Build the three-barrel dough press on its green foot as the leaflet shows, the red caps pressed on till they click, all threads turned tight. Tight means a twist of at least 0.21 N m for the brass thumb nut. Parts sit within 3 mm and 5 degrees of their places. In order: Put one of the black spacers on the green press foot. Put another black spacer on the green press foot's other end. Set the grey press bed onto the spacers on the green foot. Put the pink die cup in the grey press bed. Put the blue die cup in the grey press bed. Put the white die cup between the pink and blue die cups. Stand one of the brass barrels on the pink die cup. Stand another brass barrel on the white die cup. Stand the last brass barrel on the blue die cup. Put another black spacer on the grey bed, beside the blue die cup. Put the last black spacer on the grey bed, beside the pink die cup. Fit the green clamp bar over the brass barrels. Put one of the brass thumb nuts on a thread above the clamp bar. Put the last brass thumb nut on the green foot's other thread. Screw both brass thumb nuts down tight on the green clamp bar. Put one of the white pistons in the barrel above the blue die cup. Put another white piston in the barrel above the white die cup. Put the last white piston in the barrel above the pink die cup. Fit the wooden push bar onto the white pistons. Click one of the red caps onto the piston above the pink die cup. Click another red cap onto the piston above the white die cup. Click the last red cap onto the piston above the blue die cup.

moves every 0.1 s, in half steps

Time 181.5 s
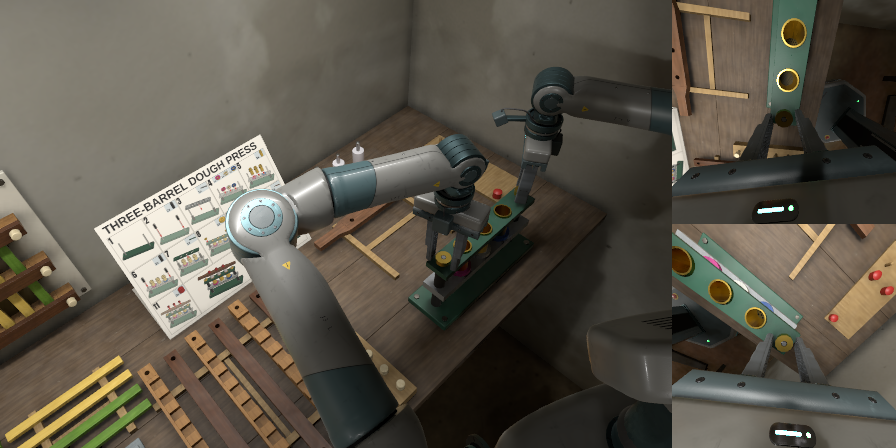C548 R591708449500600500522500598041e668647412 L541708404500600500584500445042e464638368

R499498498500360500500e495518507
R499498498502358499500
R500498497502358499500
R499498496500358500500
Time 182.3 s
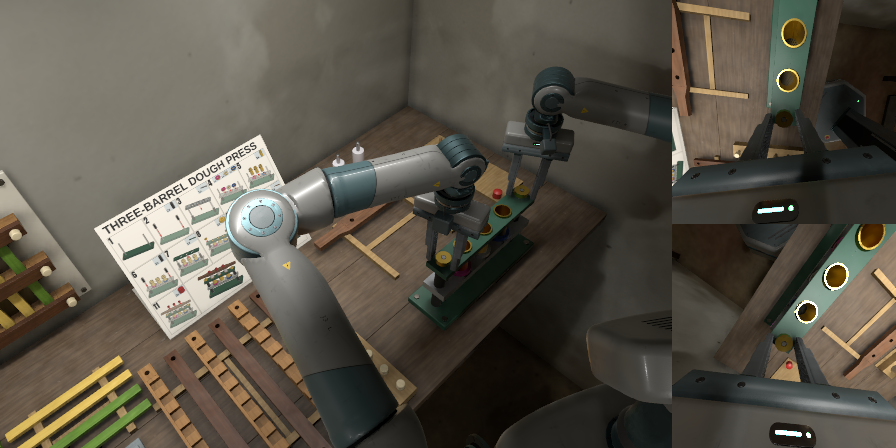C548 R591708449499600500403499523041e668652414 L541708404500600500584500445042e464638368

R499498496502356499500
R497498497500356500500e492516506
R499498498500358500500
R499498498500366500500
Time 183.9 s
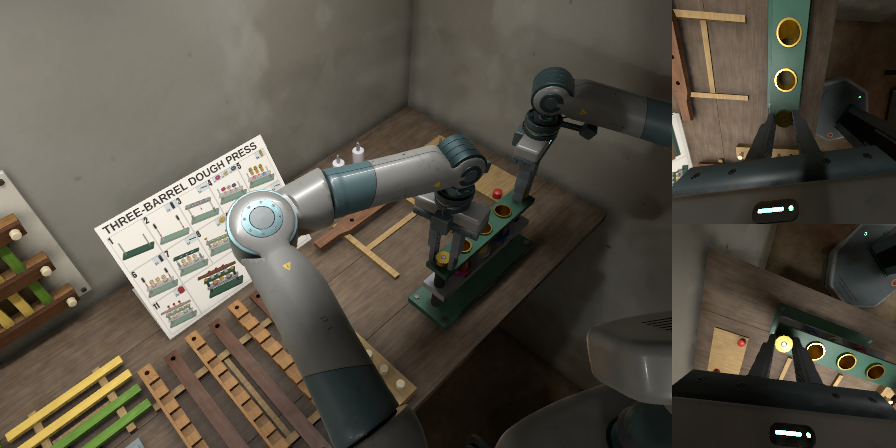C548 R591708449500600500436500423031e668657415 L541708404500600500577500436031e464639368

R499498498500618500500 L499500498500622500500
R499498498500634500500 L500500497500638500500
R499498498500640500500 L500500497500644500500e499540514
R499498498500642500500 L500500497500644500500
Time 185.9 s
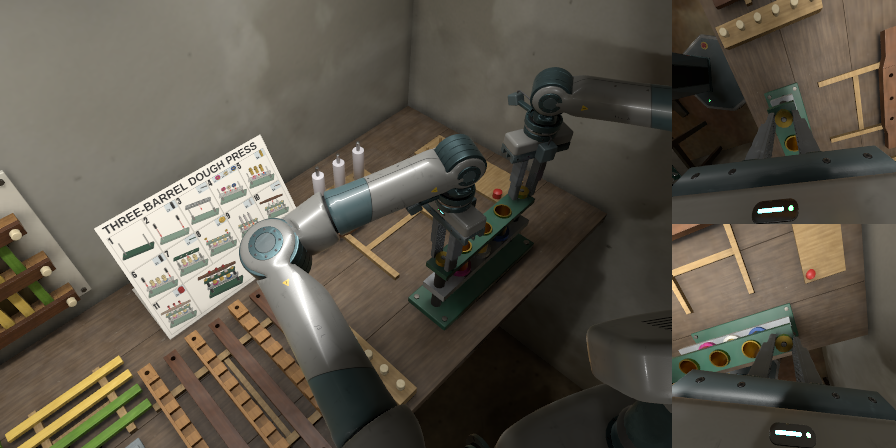C548 R591708449500600500598500519031e668642411 L541708404500600500448500586031e464663376

R499498496500642500500
R499498496500642500500
R499498496500642500500
R499498496500642500500e488472492
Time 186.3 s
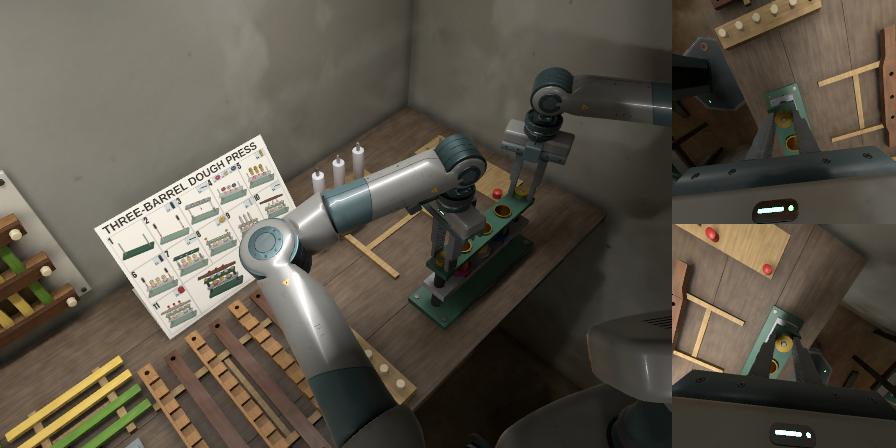C548 R591708449500600500583500444031e667638410 L541708404500600500449500586031e464663376

R499498496499642498500
R499498496499642498500
R499498496499640498500
R499498496500634500500
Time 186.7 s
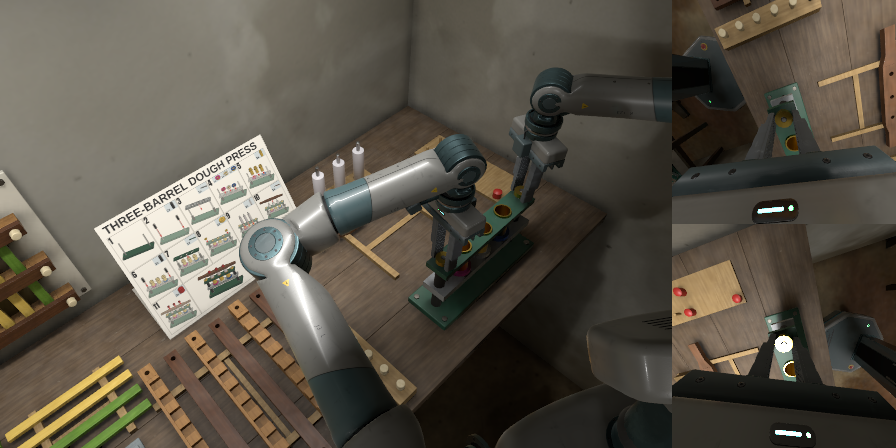C548 R591708449500600500520500402031e666634408 L541708404500600500449500586031e464663376

R497498497500598500500
hold
hold
R497498497500508500500
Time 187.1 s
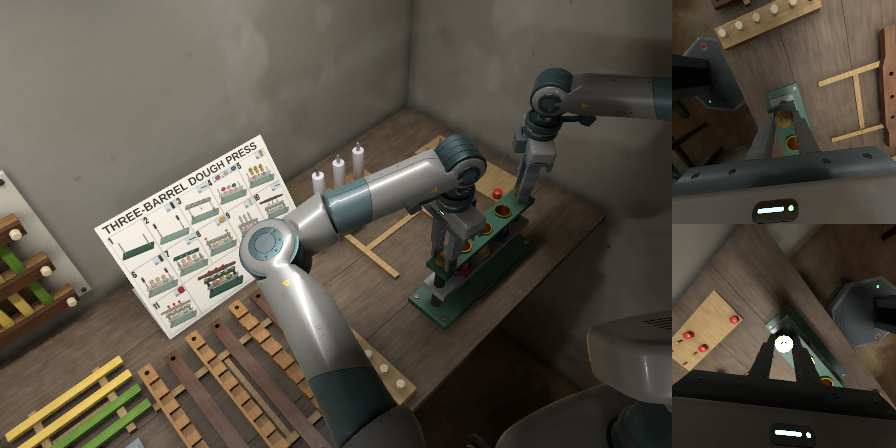C548 R591708449500600500487500401031e665631407 L541708404500600500449500586031e464663376

hold
hold
hold
R497498497500500500510 L496500495500500500510e497490497
R497500497500500500509 L496500495500500500508e495480494
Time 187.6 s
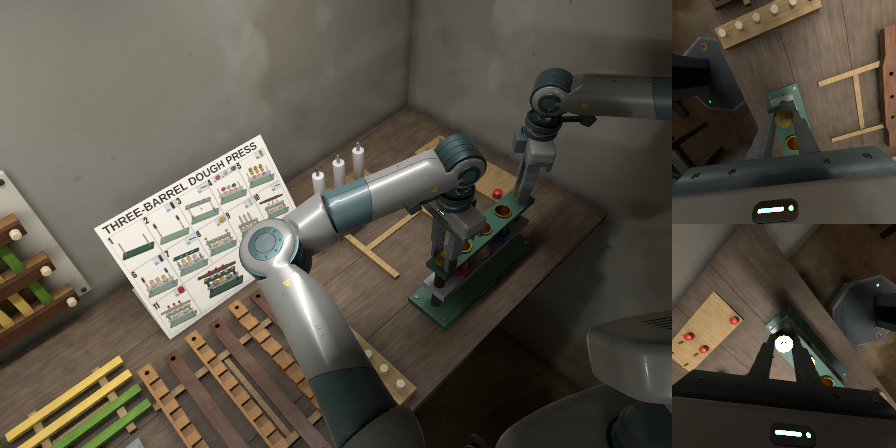C548 R591708449500600500486500401041e665631407 L541708404500600500449500586031e464662376

R500498497 Le494476492
R500496497500492500500 L496500495500492500500
R500496497500456500500 L496500495500456500500e498478494
R497496497500414500500 L496500495498412501500
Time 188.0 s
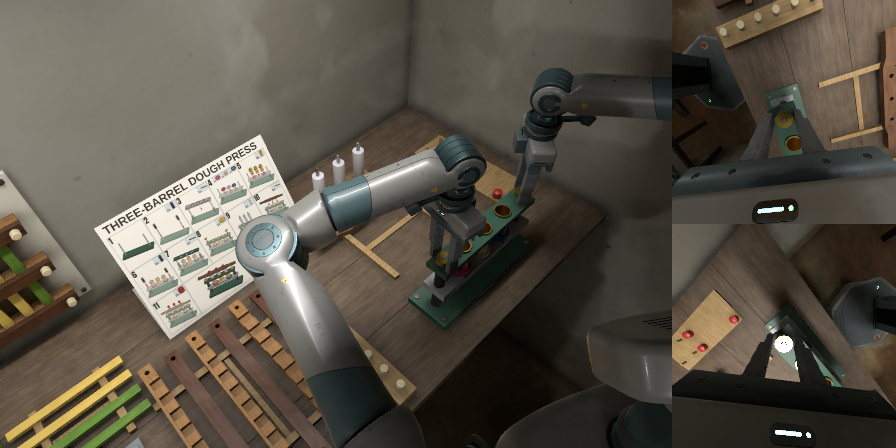C548 R591708449500600500491500400040e666632407 L541708404500600500444500583039e463659374

R499498498500380500500 L497496497500380500500
R500498497500366500500e500528513 L500496497500364500500e499470493
R502498499500360500500 L500498497500360500500
R500498497502358499500 L500498497500358500500
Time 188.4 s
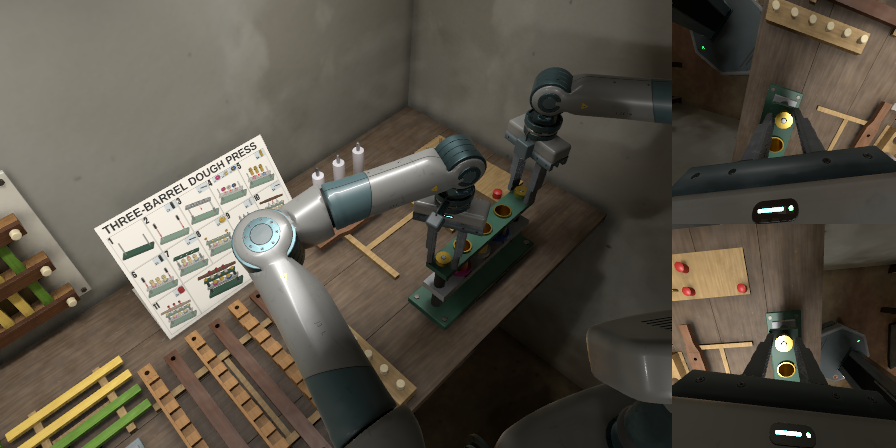C548 R591708449500600499556500417040e666636409 L541708404500600500404500529039e463654373

R499498498502358499500 L499498498500358500500e499466490
R499498498502358499500 L499498498500358500500
R499498498500358500500e501526510 L499498498500358500500
R500498497500358500500 L499498496500358500500
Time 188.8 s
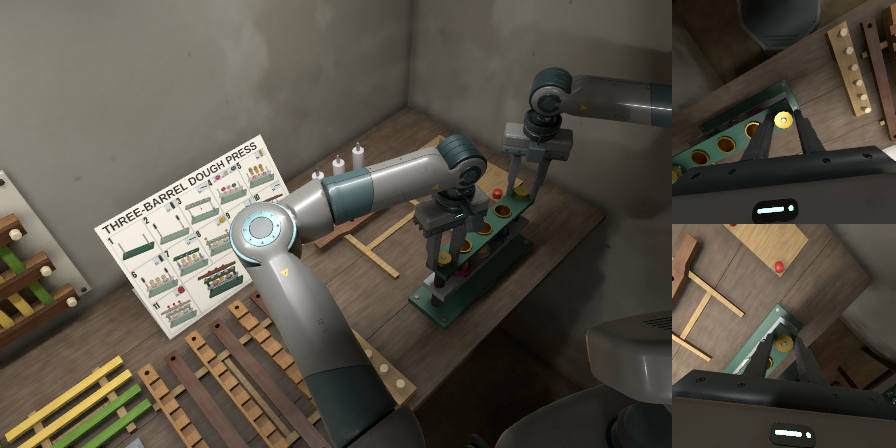C548 R591708449501600500598499481040e667640410 L541708404500600500412500453039e463648371

R500498497500358500500 L500498497502358499500
R499498496500358500500 L499498498502358499500
R499498498500360500500e499524508 L499498498500358500500
R497498497500360500500 L497498497500360500500
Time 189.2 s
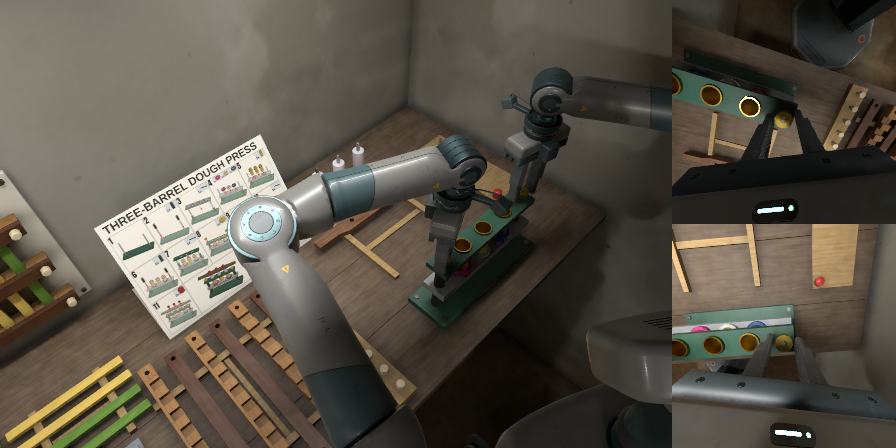C548 R591708449500600500583500556040e668644411 L541708404500600500471500404039e463643370

R499498498500360500500 L499498496500360500500
R499498498500360500500 L500498497500360500500
R499498498500360500500e498520507 L500498497500360500500
R500498497500358500500 L499498498500358500500
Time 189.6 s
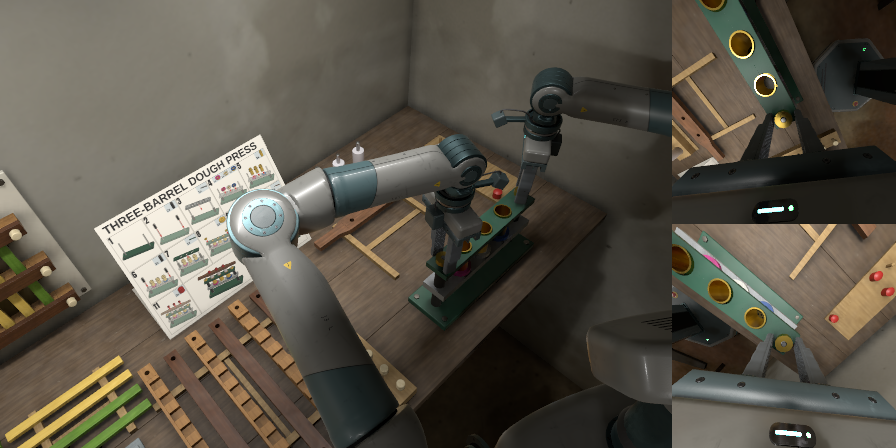C548 R591708449500600500520500598040e668647412 L541708404500600499546499411039e464638368

R500498497500358500500 L499498498501358502500
R499498496500358500500 L497498497501358502500
R497498497500358500500e495518507 L500498497501358502500
R499498498500358500500 L500498497502358499500
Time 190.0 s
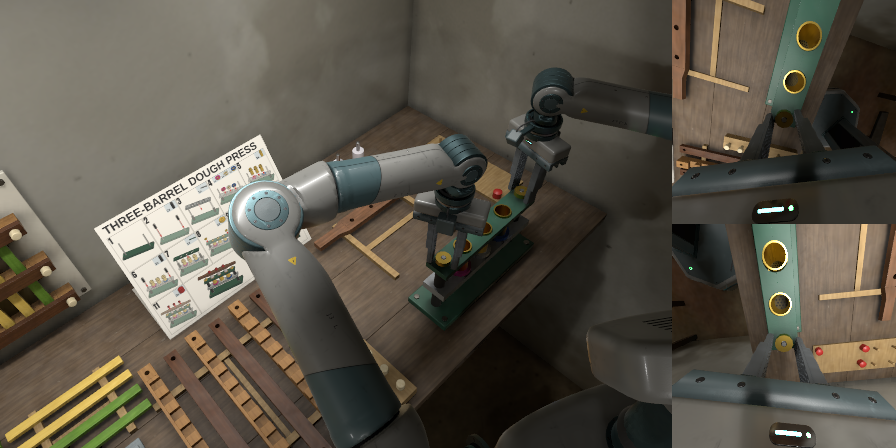C548 R591708449500600500445500584040e668650413 L541708404500600500595500469039e466632366

R499498498500358500500 L500498497502358499500
R500498497500358500500 L497498497502358499500e516454482
R500498497500358500500 L499498498500358500500
R500498497500356500500e498514504 L499498498500358500500
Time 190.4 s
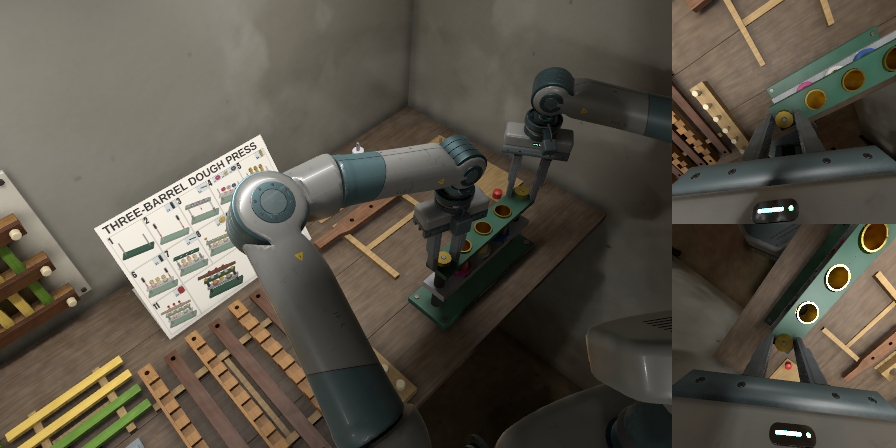C548 R591708449500600500402500521040e668653414 L541708404500600500589500545039e468624363

R499498496500356500500 L499498498500358500500
R497498497501362502500 L499498498500362500500
R497498497502398499500 L497498497500396500500
R499498498502440499500
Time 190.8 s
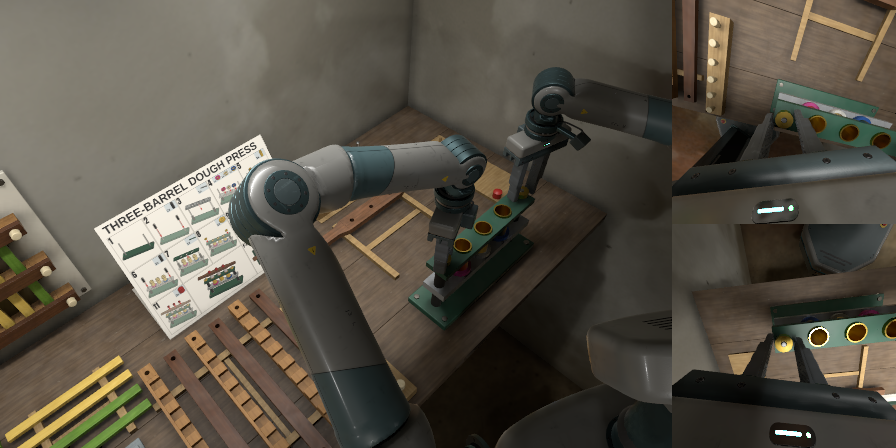C548 R591708449499600500414499449040e668655415 L541708404500600500535500594039e472617360

hold
R499498498500492500500 L497498497500492500500
hold
L500498497
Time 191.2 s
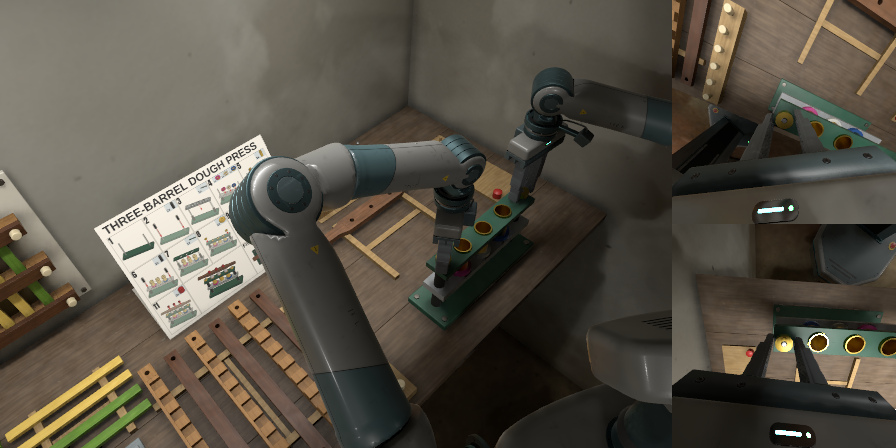C548 R591708449500600500420500440040e668656415 L541708404500600500524500597039e473616359

hold
R497498497500500500460 L500498497500500500461
L499500498
hold
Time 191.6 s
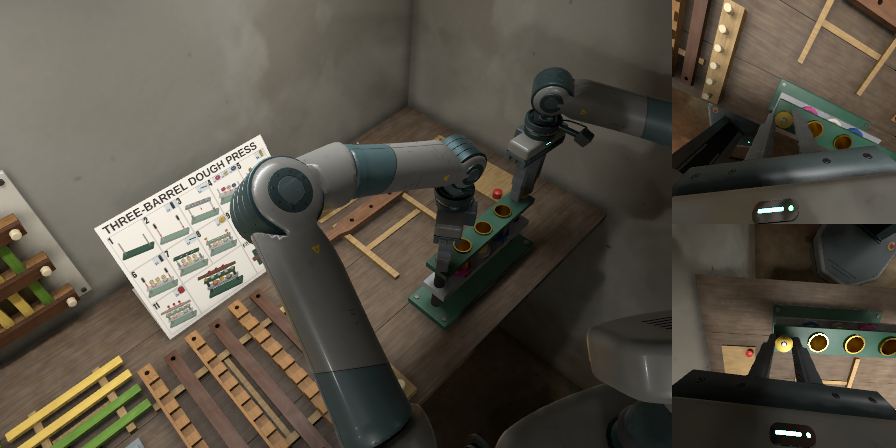C548 R591708449500600499420499440031e668656415 L541708404500600500524500597031e473616359

hold
R500498497500520500500 L499498496500522500500
R500498497500560500500 L499498496500564500500
R500498497500602500500e500488497 L499498496500608500500
